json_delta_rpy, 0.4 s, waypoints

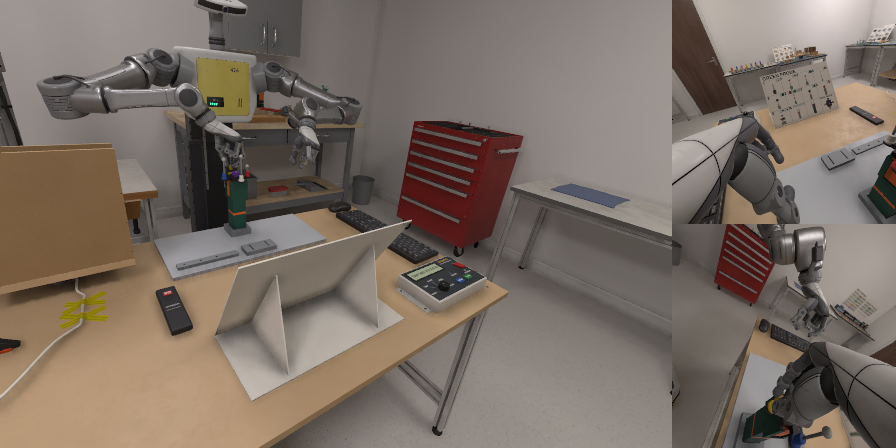R 518 -134 248, 1 1 -100, 34 94 1, 3, tips 17 41 134, 25 59 135, 6 61 135, -11 47 60. L 596 80 245, 0 -41 -91, -100 0 0, 20, tips 15 -25 122, 17 -76 124, 7 -47 80, -11 -43 71. Base. Camera 1585 -525 557, -70 58 -42, 60 80 10

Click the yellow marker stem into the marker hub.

{"right": {"position": {"x": 1.3, "y": -2.4, "z": -6.8}, "rotation": {"roll": 2.5, "pitch": -1.9, "yaw": 0.0}, "grip": 0.01, "thumb": {"thumb_x": -2.0, "thumb_y": 9.0, "thumb_z": -3.0}, "index": {"index_x": -0.9, "index_y": -3.6, "index_z": -1.3}, "middle": {"middle_x": -0.2, "middle_y": -6.0, "middle_z": -2.9}, "ring": {"ring_x": 0.0, "ring_y": 0.1, "ring_z": 0.0}}, "left": {"position": {"x": -0.1, "y": 0.5, "z": 0.1}, "thumb": {"thumb_x": 0.3, "thumb_y": 0.7, "thumb_z": -0.2}, "index": {"index_x": 0.2, "index_y": -0.6, "index_z": -0.9}, "middle": {"middle_x": 0.0, "middle_y": -0.1, "middle_z": -0.7}, "ring": {"ring_x": 0.0, "ring_y": 0.1, "ring_z": -1.3}}, "base": {"forward": 0.2, "left": -0.2, "turn_left": 0.0}}
